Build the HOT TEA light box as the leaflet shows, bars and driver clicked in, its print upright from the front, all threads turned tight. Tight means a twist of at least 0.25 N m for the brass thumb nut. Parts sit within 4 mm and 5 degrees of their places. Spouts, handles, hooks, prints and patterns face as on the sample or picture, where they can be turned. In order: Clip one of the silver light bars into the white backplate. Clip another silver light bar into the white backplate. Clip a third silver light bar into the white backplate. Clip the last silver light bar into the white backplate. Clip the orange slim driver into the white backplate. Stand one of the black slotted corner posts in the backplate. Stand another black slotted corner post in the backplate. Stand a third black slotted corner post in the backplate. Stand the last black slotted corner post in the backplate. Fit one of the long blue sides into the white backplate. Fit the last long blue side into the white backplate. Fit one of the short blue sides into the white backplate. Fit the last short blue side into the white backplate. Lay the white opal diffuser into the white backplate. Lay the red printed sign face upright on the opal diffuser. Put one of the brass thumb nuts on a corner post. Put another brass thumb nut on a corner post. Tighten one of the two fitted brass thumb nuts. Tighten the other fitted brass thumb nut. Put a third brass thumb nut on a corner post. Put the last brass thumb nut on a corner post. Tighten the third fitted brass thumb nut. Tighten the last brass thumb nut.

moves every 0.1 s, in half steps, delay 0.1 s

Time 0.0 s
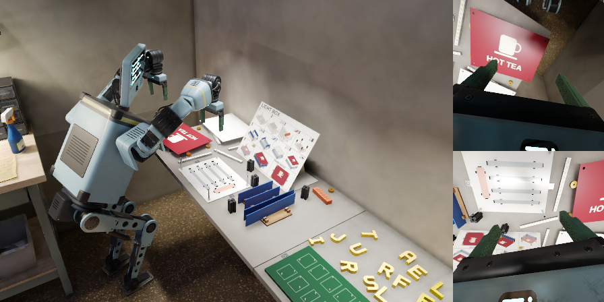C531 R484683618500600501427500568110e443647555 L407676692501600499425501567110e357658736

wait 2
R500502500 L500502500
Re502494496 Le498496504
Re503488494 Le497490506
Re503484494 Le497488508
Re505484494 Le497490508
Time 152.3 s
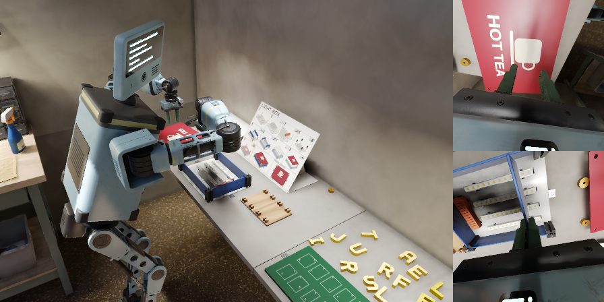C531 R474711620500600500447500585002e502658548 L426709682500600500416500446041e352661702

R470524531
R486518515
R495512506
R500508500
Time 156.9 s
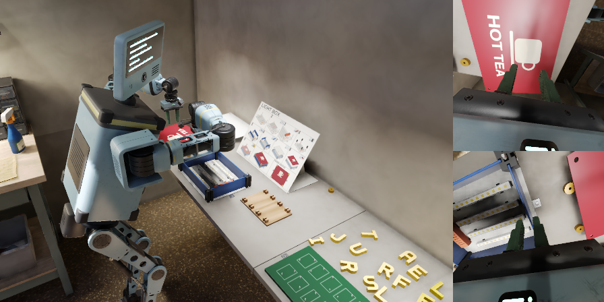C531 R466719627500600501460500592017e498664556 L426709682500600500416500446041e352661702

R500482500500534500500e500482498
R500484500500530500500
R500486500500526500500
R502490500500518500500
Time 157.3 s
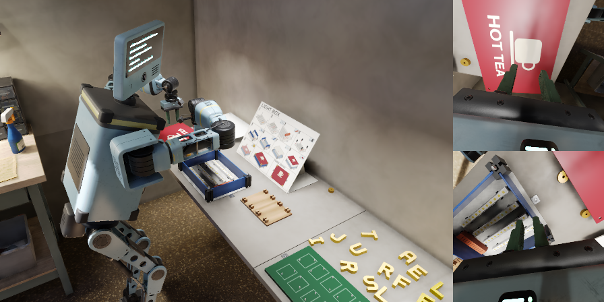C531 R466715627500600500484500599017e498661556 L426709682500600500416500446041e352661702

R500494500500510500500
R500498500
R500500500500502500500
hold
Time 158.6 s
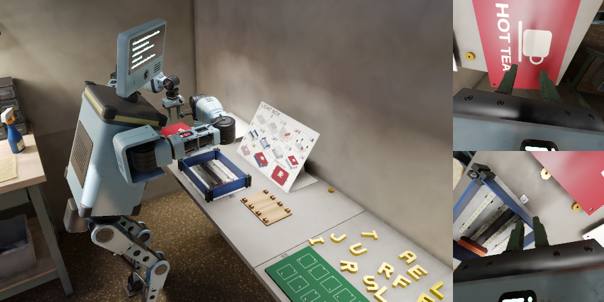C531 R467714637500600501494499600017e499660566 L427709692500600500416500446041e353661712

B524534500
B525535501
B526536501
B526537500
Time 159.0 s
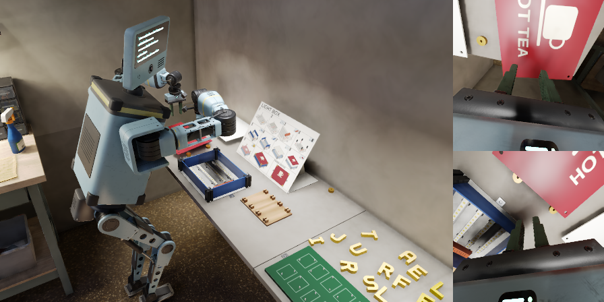C531 R468714655500600500494500600017e500660584 L427709710500600500416500446041e354661729

B525535500
B523532500
B520529500
B517525500
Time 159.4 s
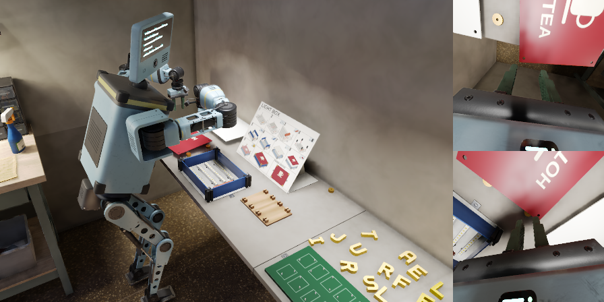C531 R469714674500600500494500600017e501660603 L428709729500600500416500446041e354661748

B514520500
B511515500
B507510500
hold
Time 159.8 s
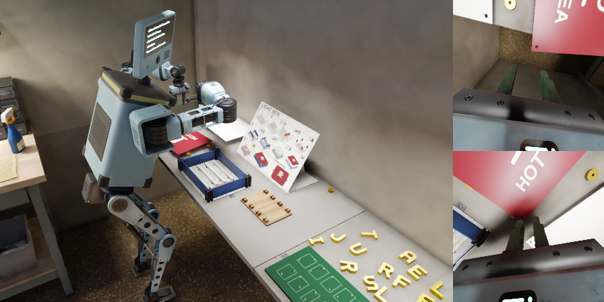C531 R469714685500600500494500600017e501660614 L429709740500600500416500446041e355661759

hold
hold
hold
hold
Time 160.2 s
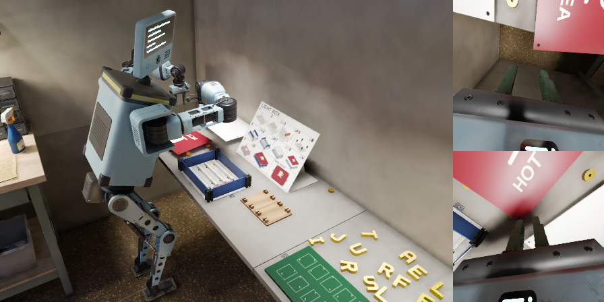C531 R469714685500600500494500600017e501660615 L429709740500600500416500446041e355661760

hold
hold
hold
R506502501500504500540 L508502503500500500540
R516504502500508500540 L519506508500500500540
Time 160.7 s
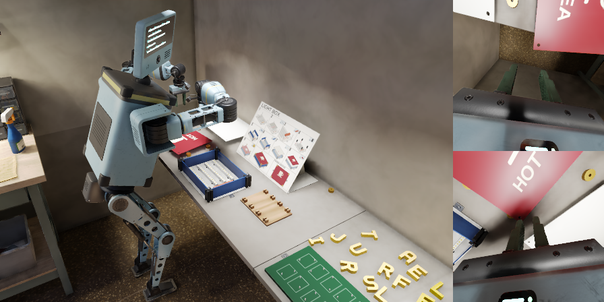C531 R469714685500600500494500600017e501660615 L429709740500600500416500446041e355661760

R532506502500516500540 L537512514502500500540
R546508501498524500540 L552516520502500502540
R558512503498532500540 L569522528502500502537
R566516505498536498540 L583526532
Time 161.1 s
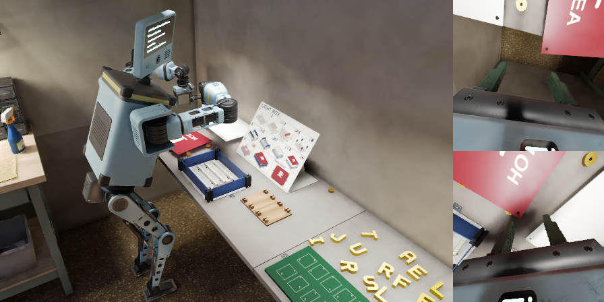C531 R475715686500600500505500600060e502661613 L436711743500600501416500446086e362662761

R570516504498536498533 L587528534502500500500
R572514504500536498500 L587528534504500500500e584504487
R572514504500538498500 L589528534504498500500e582502483
R570514504498538498500 L590526536
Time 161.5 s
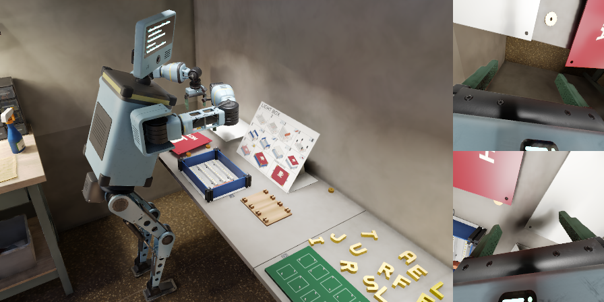C531 R490718687501600499531501595108e503663611 L454717750498600502416499445108e379663759

R570516504498538498500 L586528536504500500500
R570514506500538498500e498500504 L581528531
R568514504500536496500 L566526526
R568512504500536496500 L550522520
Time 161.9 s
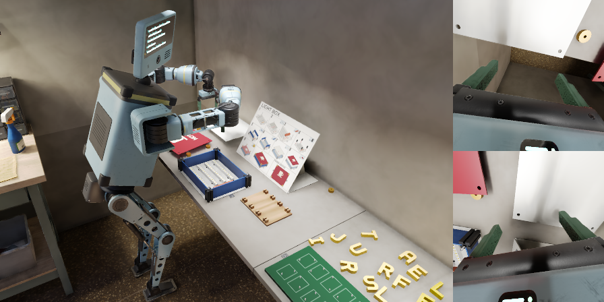C531 R505722687502600497557502582108e503664612 L472723757497600503416499445108e397666753

R568516504498536498500 L531518514502500500500
R566518505498536498500 L515514508
R554518504500530496500
R542518503500522496500
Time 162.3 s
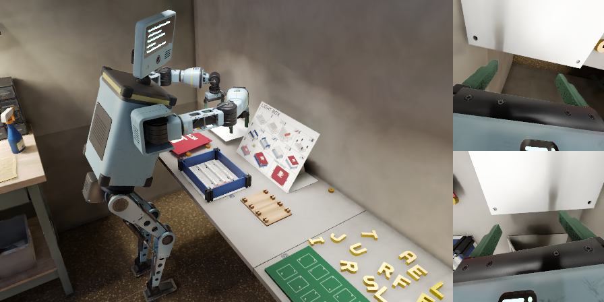C531 R520725688502600496577501564108e501666615 L479727760497600504416500445108e405668749

R526514501500514498500
R514512502
R506506503500502500500
hold
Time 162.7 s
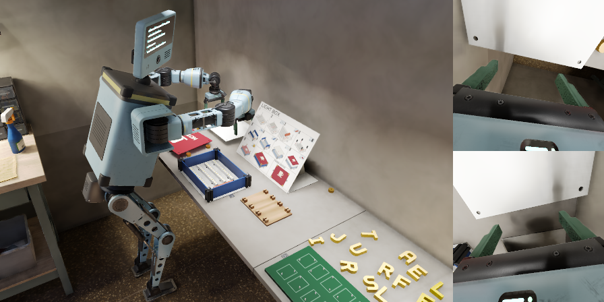C531 R526728688503600495584500555108e499668618 L479727761497600504416500445108e405668749

R500500500
hold
hold
hold
R500504500 L500506500
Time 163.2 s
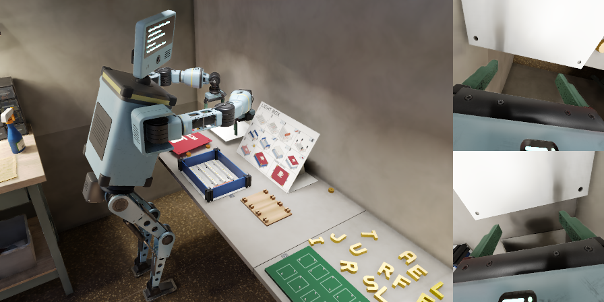C531 R526728689503600495584500554108e498668619 L479727761497600504416500445108e405668749

R500510500 L502512500
R500522500 L502520500
R500528500 L502528500500498498500
R498532500 L500534500
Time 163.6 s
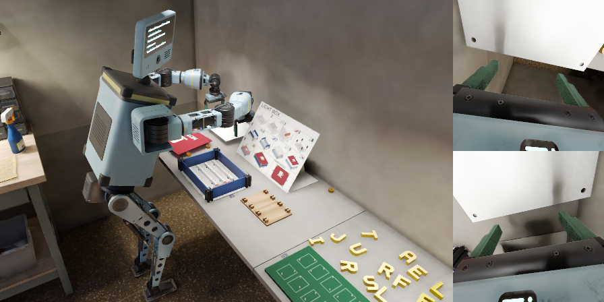C531 R526732689503600495584500554108e498669619 L480730761497600504417500445108e406669748

R498534502 L500534500500500500500
R498528504 L502526496
R497518506 L503518494
R495508507502500498500 L505508493
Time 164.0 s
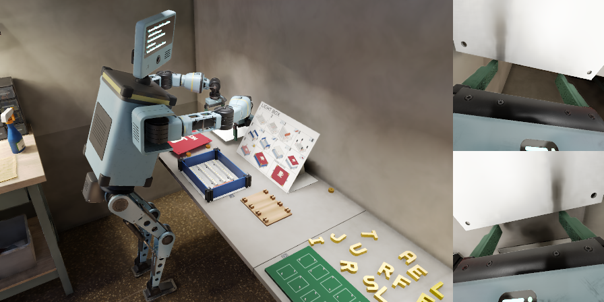C531 R526738689503600495584500554108e497673620 L480737760498600504417500444108e406672748

R495502507 L505504491
R495500507 L505500491
L507500491
R493500509
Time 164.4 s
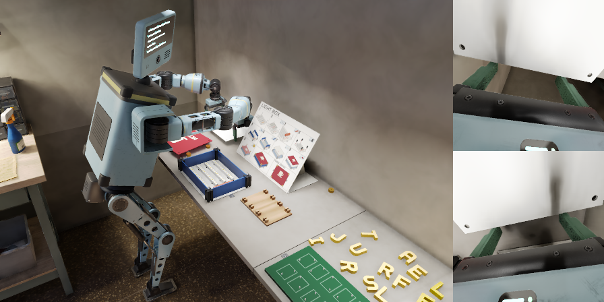C531 R526738689504600495584499554108e497674620 L480737760497600505417500444108e406673747

hold
R493500509502500502500
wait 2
R493496507 L505496489
R489490507 L503492488
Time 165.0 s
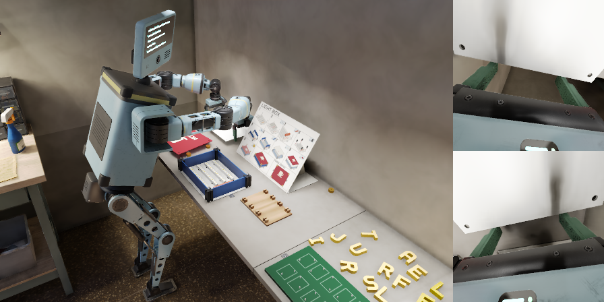C531 R526738689504600495584499554108e496674621 L480737760497600505417500445108e407673747

R481476506e507480493 L496478485
R472462503 L486462484
R454452501 L468450482
R434452499 L448452480
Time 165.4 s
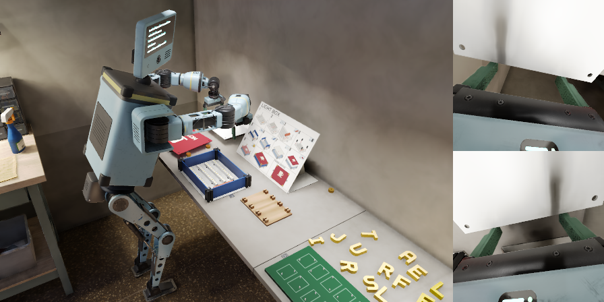C531 R523734689504600495584499554108e498671618 L477733759497600505417500444108e404671749

R414456496 L430456478
R404460493 L420460475
R406464493e510478483 L423464473
R420464493 L436466475
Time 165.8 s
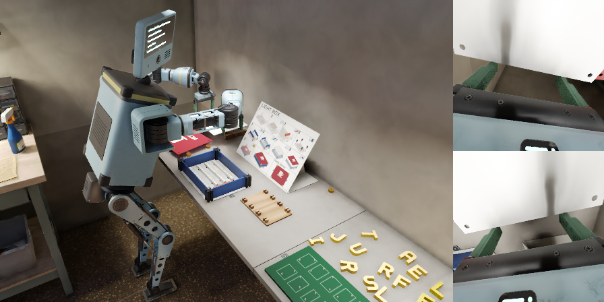C531 R507726686504600495584499554108e503667612 L461725756497600506417501444108e389667756

R442472495 L458472477
R462482500 L478480481
R477488505 L494488485
R487492509504502502500
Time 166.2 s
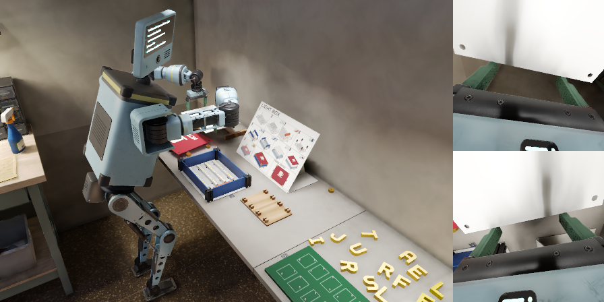C531 R497722684504600495584499554108e504664610 L452721754497600506417500445108e378665759

hold
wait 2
B498498500
B495494500
B492490500
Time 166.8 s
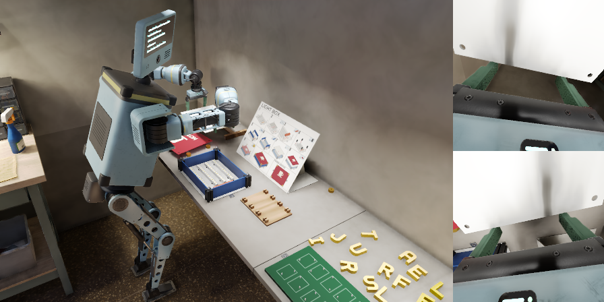C531 R497722684504600494584500554108e504664610 L452721754497600506417500445108e377665759

B489487500
R491492505 B485483500
B482479500
B479476500
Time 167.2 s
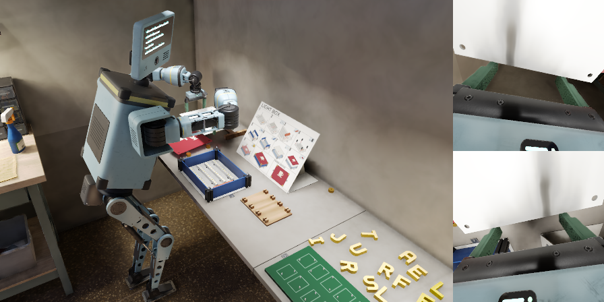C531 R496722677504600494584500554108e503664603 L451721747497600505417500445108e376665752

B477473500
B474471500
B472468500
B471466500
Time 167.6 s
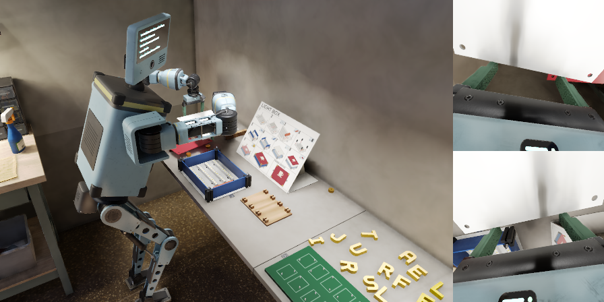C531 R494722662504600494584500554108e501664588 L448721732497600506417500445108e374665737

B469464500
B468463500
B467462500
B466461500
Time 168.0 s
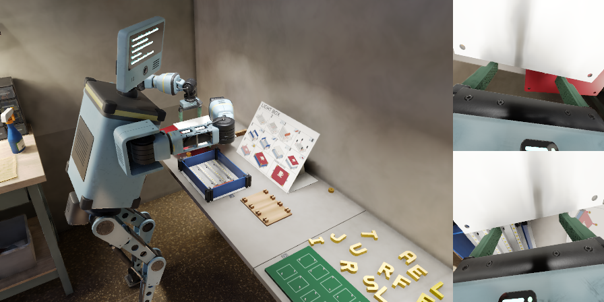C531 R491722642504600495584500554108e498664568 L446721712497600506417500445108e371665717

B466461500
B466461500
B467462500
B468462500
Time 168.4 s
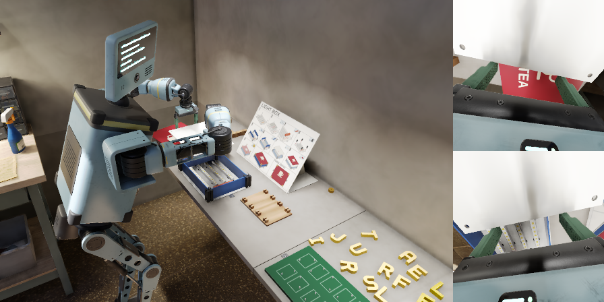C531 R488722620504600495584500554108e494664546 L442721690497600506417500445108e368665695

B469464500
B470466500
B472468500
B475470500
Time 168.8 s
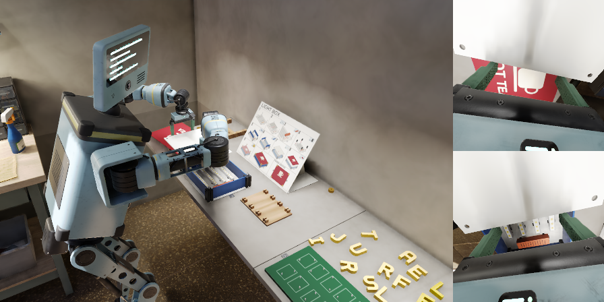C531 R485722599504600495584500554108e491664526 L439721670497600506417500445108e365665675

B478473500
B480477500
B482480500
B485483500
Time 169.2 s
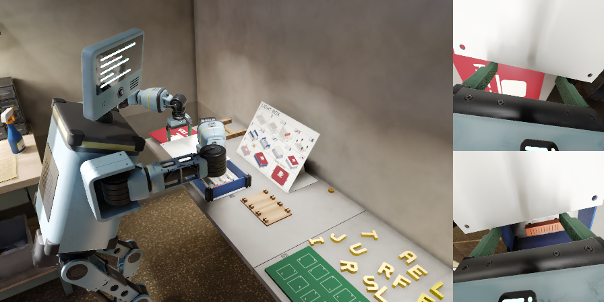C531 R483722584504600495584500554108e489664511 L437721654497600506417500445108e363665660

B489487500
B492491500
B496495500
hold
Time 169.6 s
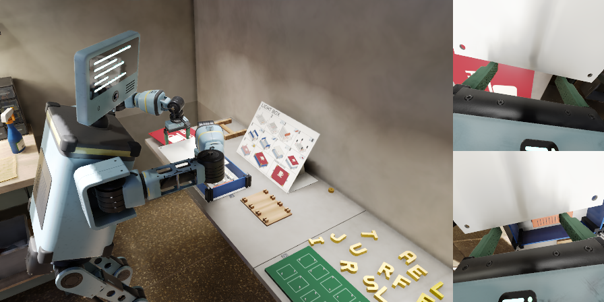C531 R481722576504600495584500554108e488664503 L436721646497600506417500445108e362665652

hold
hold
hold
hold
